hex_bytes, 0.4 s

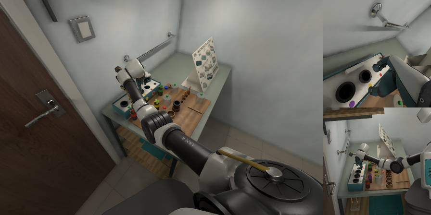R -112 506 639, 1 100 2, 14 -2 99, 61, tips 16 9 124, 24 84 126, 6 84 126, -10 41 61, -22 40 56. Base. Head -28 45. Camera 623, 2 74 67, 100 -2 0

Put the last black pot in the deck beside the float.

3DA6CA7EF7F78166616158008008008008008008008008008017F982B800800800800800800800800
